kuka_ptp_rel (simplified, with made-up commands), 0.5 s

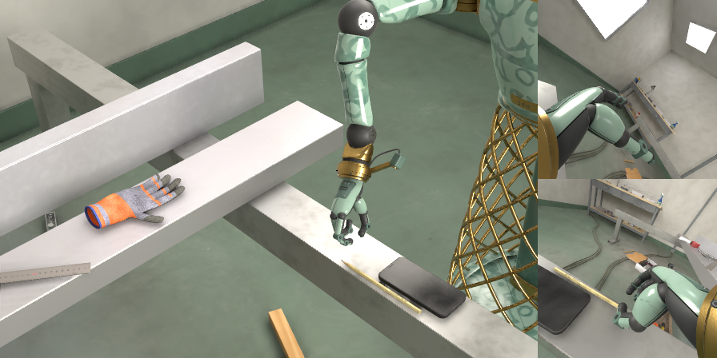R joints 92 21 19 92 -31 33 11, 440 -116 54, 4 41 -91, 100 3 5, 10, tips 15 23 91, 14 55 92, 5 36 62. L joints 104 75 8 123 -55 94 62, 383 339 262, 92 -35 16, -36 -93 5, 81, tips 13 10 103, 18 -89 104, 3 -89 105. Torso joints 539. Camera 1228 605 1016, -50 -62 -60, -75 66 -5

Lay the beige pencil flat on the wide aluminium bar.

R: PTP_REL {A1 0.00, A2 0.03, A3 0.18, A4 0.12, A5 0.32, A6 0.00, A7 -0.39}
R: GRIP(10.4)
L: PTP_REL {A1 0.76, A2 0.84, A3 -0.08, A4 0.34, A5 -0.33, A6 -0.80, A7 -0.63}
SET_torso({t1 -13.1})
